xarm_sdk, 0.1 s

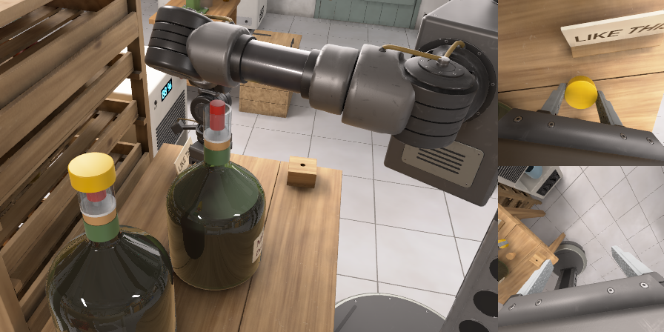R 512 -318 384, 0 0 -100, 0 -100 0, 110. L 526 186 21, 0 0 -100, 11 -99 0, 55. Base. Camera -75 863 715, 48 -66 -58, -79 -61 5
right.set_servo_cartesian([512.3, -318.0, 384.0, -180.0, 0.0, 0.0])
right.set_gripper_position(850)
left.set_servo_cartesian([526.4, 186.3, 21.2, 179.9, 0.1, 6.0])
left.set_gripper_position(425)
base.move(0.0, 0.0, 0.0)

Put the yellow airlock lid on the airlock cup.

right.set_servo_cartesian([512.7, -317.9, 383.9, -180.0, 0.0, 0.0])
left.set_servo_cartesian([526.5, 186.3, 28.0, 179.9, 0.1, 6.0])
left.set_gripper_position(396)
base.move(0.1, 0.0, 0.0)
